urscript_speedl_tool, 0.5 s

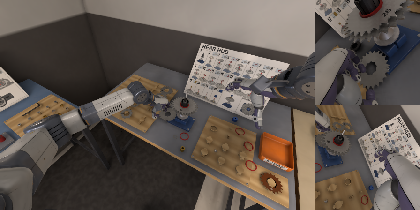R 268 339 321, 0 100 0, -15 0 99, 96, tips 15 -36 107, 21 130 106, 4 130 108, -12 131 104, -30 124 84. L 22 570 494, 6 100 -4, -75 2 -66, 23, tips 16 -21 106, 16 -73 108, 6 -44 74, -10 -40 66, -22 -39 60. Base. Head 13 45. Camera 596, 0 71 70, 100 0 0

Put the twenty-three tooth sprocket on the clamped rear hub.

speedl(in_tool([0.000, 0.000, 0.000, 0.00, 0.00, 0.00]), a=5) # right
rq_move(0) # right
set_thumb([0.000, 0.000, 0.000]) # right
set_index([0.000, 0.000, 0.000]) # right
set_middle([0.000, 0.000, 0.000]) # right
set_ring([0.000, 0.000, 0.000]) # right
set_little([0.000, 0.000, 0.000]) # right
speedl(in_tool([0.002, -0.014, 0.048, 0.00, 0.00, 0.15]), a=5) # left
rq_move(195) # left
set_thumb([0.000, 0.000, 0.000]) # left
set_index([0.000, 0.000, 0.000]) # left
set_middle([0.000, 0.000, 0.000]) # left
set_ring([0.000, 0.000, 0.000]) # left
set_little([0.000, 0.000, 0.000]) # left
set_base([0.000, 0.000, 0.000])
set_head([0.00, 0.00])
